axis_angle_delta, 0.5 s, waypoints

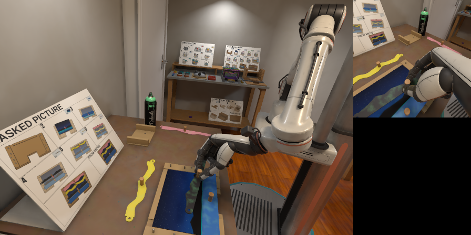R 317 547 95, 36 34 -87, 70 -72 0, 0, tips 29 54 177, 31 83 176, 8 51 102, -13 47 96, -28 48 88. Base. Camera 219 1039 519, 35 -83 -43, -90 -42 7

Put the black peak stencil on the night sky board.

position: -2.2 3.3 -3.0; rotation: 0.08 0.04 1.00 9.4; thumb: 0.2 1.5 -0.5; index: -0.1 -1.0 -0.4; middle: 0.0 -0.1 0.0; ring: 0.0 0.0 -0.2; little: 0.2 0.0 0.1
